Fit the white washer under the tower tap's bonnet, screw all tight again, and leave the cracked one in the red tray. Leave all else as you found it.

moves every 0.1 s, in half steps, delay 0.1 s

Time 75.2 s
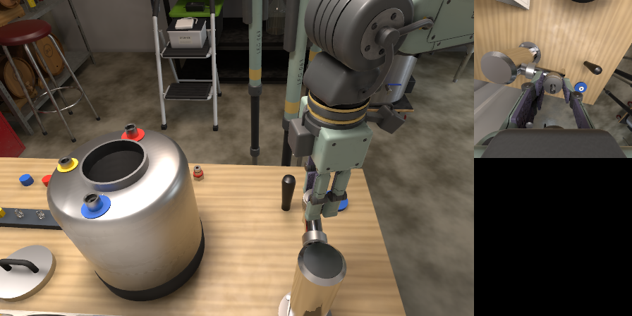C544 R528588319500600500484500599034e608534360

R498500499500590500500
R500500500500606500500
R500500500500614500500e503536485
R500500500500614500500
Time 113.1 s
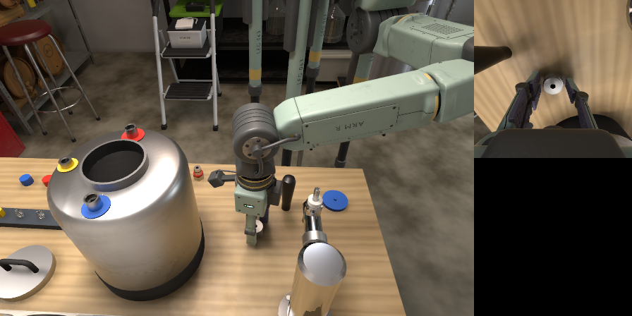C544 R507634337500600500472500404045e595556349

hold
hold
hold
R500482500500480500500
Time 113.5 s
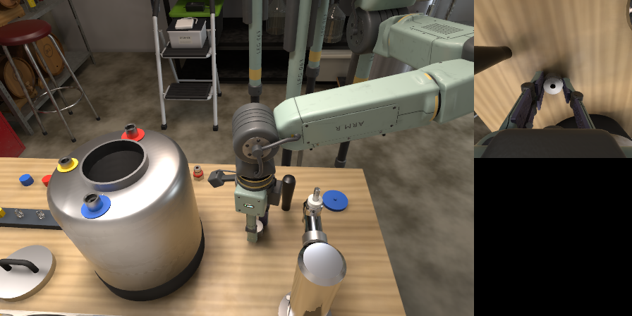C544 R507633337500600500472500404033e595556349

R500462500498456499500
R500440500498430499500
R500424500500410500500
R500412500500398500500e506462512
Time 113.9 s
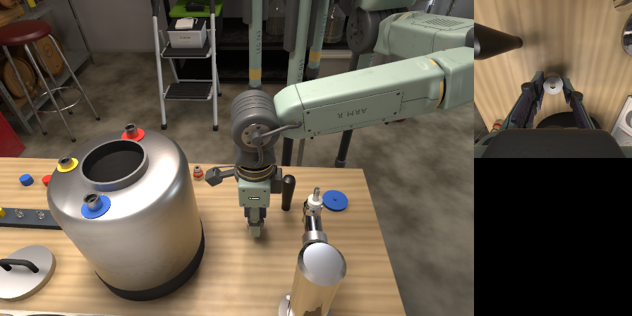C544 R507626337500600500502500400033e595551350

R500410500500394500500e504486505
R501410498500392500500e502484507
R501410498500392500500e498484506
R499408502500390500500e494470511
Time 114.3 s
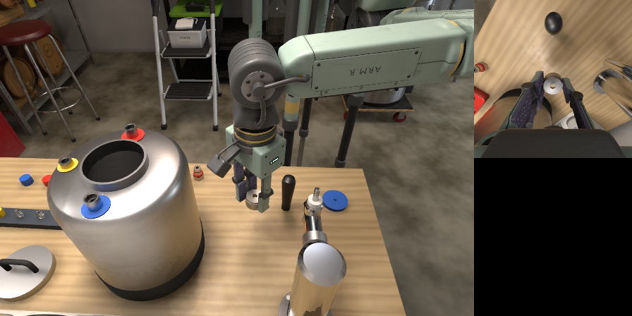C544 R507607337500600500572500430033e596545353

R500410500500390500500e491474508
R502412497500392500500e490466513
R508414493500392500500e492466514
R519416484500392500500e499466514
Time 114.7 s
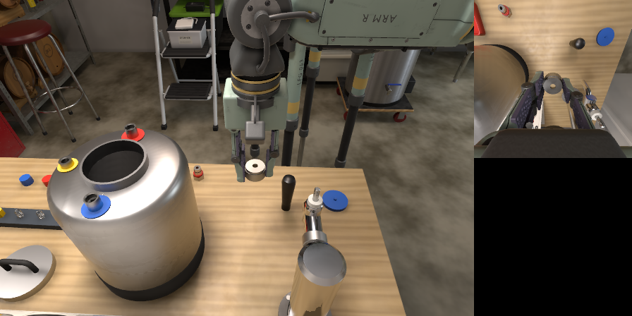C544 R507587337500600500600500504033e595539355

R532426474500392500500e508468516
R548448458500392500500e520486510
R559468447500390500500e532490511
R564488443502394501500
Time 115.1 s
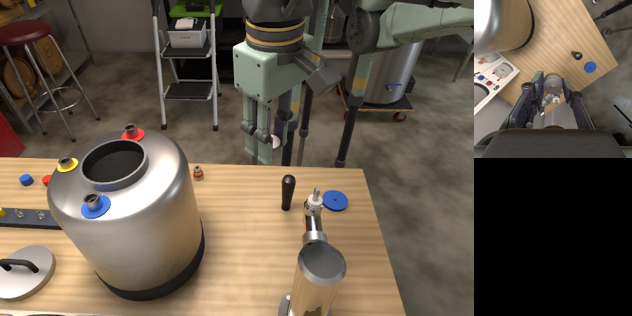C544 R513572331500600499566501575033e597533358

R561500448500404500500
R548514458498420499500
R530526473500444500500
R515528486500470500500
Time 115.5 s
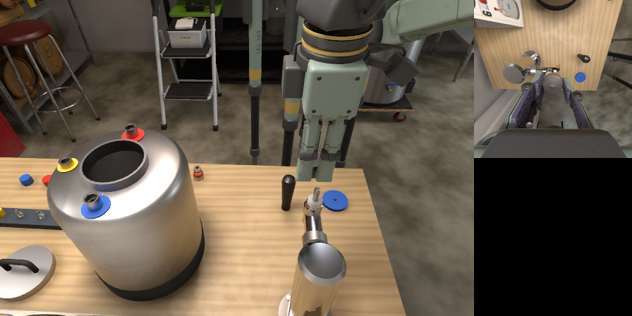C544 R526571320500600500501500600033e604530361

R506520495500490500500
R503510500
R500504500
R500500500500500500500
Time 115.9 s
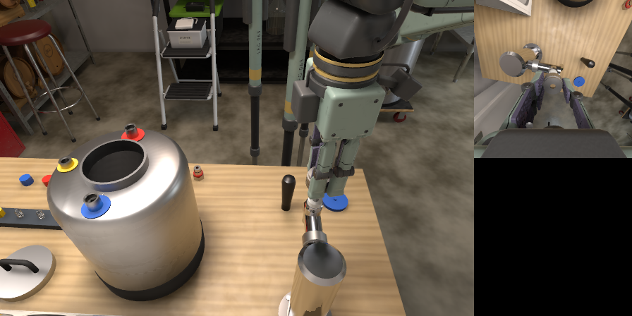C544 R528576318500600500488500599033e606531361

hold
R499502502
R499512502
R500522500
R500528500
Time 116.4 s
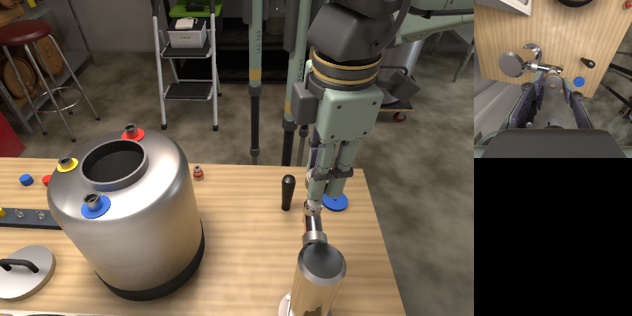C544 R528577319500600500488500599033e607531361

R500530500
R500530500
R500528500
R500524500500500500490
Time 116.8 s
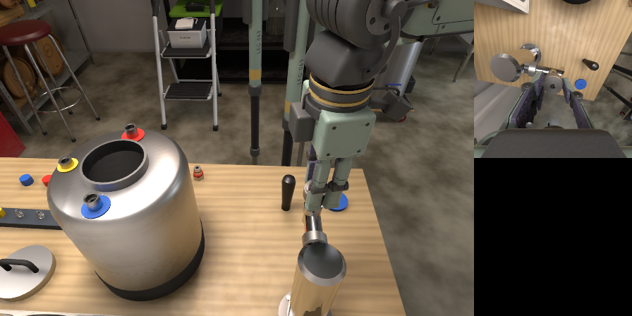C544 R528583319500600500488500599033e608534360

R500518500500502500500
R500508500500516500500
R500502500500536500500e503518492
R500502500500568500500
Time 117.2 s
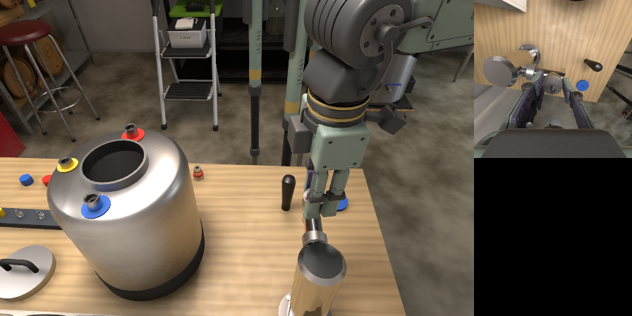C544 R528587318500600500492500600033e608535359

R500502500500596500500
R500502500500608500500
R500502500500608500500
R500502500500612500500
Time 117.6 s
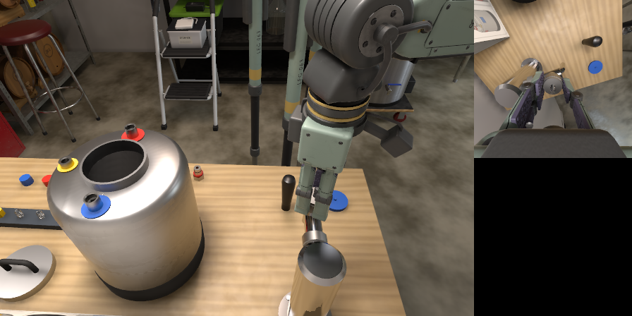C544 R528587318500600500552500586033e609541357

R500502500500610500500
R500502500500612500500
R500502500500612500500e497532488
R500502500500610500500
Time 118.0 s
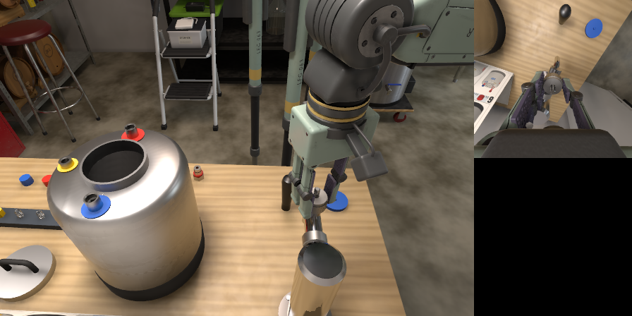C544 R528587318500600500598500520033e609546355

R499502502500608500500e498500499
R499502502500612500500
R499502502500610500500
R499502502501610498500e497498500
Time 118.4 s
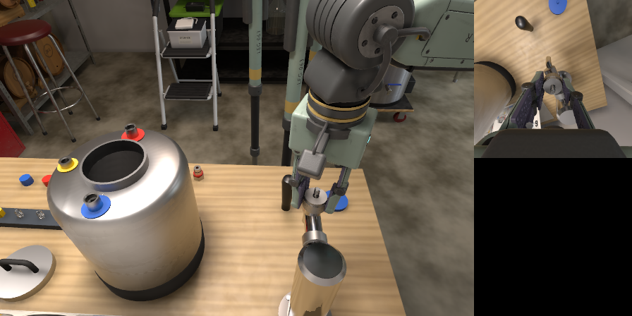C544 R528587318500600500582500443033e609548354

R499502502501610498500e499486504
R499502502500608500500
R499502502500610500500
R499502502500612500500e500494503
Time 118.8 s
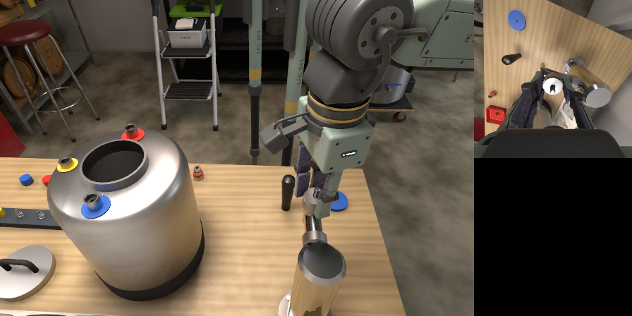C544 R528587318500600500515500401033e608548354

R499502502500610500500
R499502502500610500500
R500502503500608500500e502496501
R500502503500610500500
